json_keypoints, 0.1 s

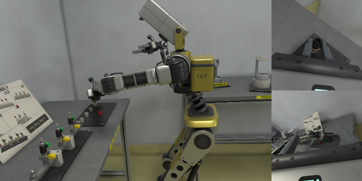R 352 -305 348, 77 63 -7, 58 -74 -34, 110. L 622 -104 61, 53 -66 -54, -78 -62 0, 25. Base. Camera -28 1153 472, 26 -93 -27, -96 -25 -7
{"right": {"points": [259.4, -381.1, 356.4, 314.3, -257.0, 370.3, 389.4, -353.2, 325.6]}, "left": {"points": [559.0, -25.7, 126.4, 604.6, -118.4, 61.4, 639.5, -90.4, 61.5]}, "base": [0.0, 0.0, 0.000]}

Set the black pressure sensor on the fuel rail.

{"right": {"points": [258.9, -381.1, 356.5, 313.9, -256.9, 370.5, 388.9, -353.2, 325.8]}, "left": {"points": [547.2, -5.2, 153.5, 608.2, -88.1, 91.1, 623.1, -74.7, 91.0]}, "base": [0.2, 0.0, -0.001]}
